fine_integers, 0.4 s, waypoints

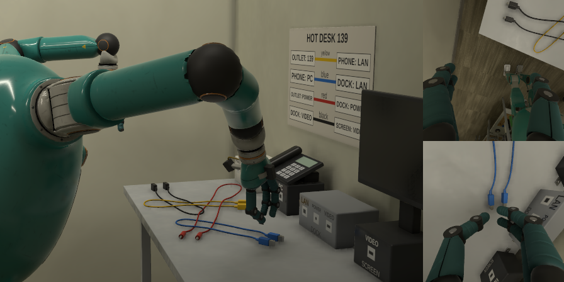R 481 -323 81, 34 12 -93, 88 30 37, 12, tips 0 -15 145, 12 14 146, -12 14 146. L 420 335 216, 0 0 -100, 0 -100 0, 126, tips 0 75 145, 12 -74 147, -12 -74 147. Base. Camera -388 -1347 471, 57 81 -17, 82 -58 0
48067,-32263,8112,16810,23561,4512,1195,0,-1544,14533,1152,1361,14615,-1151,1361,14615,41994,33509,21586,-31375,6,-78,12610,0,7514,14545,1151,-7401,14657,-1152,-7402,14657,0,0,0

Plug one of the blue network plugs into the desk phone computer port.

48519,-32962,6283,17031,23230,4581,1267,0,-1603,14478,1152,1426,14634,-1152,1426,14634,42007,33525,21566,-31375,3,-71,12610,0,7514,14545,1152,-7401,14657,-1152,-7402,14657,0,-1,0
